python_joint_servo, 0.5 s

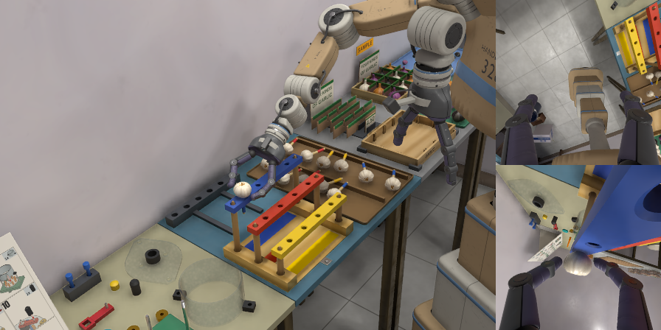R joints 71 48 -108 77 5 -6 -19, 610 -286 200, 77 39 -50, -56 80 -24, 50, tips 0 -34 146, 0 33 147. L joints 133 0 -116 81 -72 46 -102, 399 92 430, 0 0 -100, 0 -100 0, 126, tips 0 75 146, 0 -74 147. Torso joints 635. Base. Camera 989 771 994, -29 -79 -54, -91 40 -8
right.servo_j([1.240, 0.831, -1.886, 1.349, 0.079, -0.099, -0.339])
right.gripper.move(0.050)
right.move_thumb(0.000, -0.034, 0.146)
right.move_index(0.000, 0.033, 0.147)
left.servo_j([2.320, -0.001, -2.028, 1.410, -1.259, 0.804, -1.779])
left.gripper.move(0.126)
left.move_thumb(0.000, 0.075, 0.146)
left.move_index(0.000, -0.074, 0.147)
torso.move(0.635)
base.move(0.000, 0.000, 0.000)

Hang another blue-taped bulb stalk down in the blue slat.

right.servo_j([1.276, 0.905, -1.884, 1.468, 0.043, -0.138, -0.342])
right.gripper.move(0.052)
right.move_index(0.000, 0.034, 0.147)
left.servo_j([2.320, 0.000, -2.027, 1.412, -1.260, 0.804, -1.778])
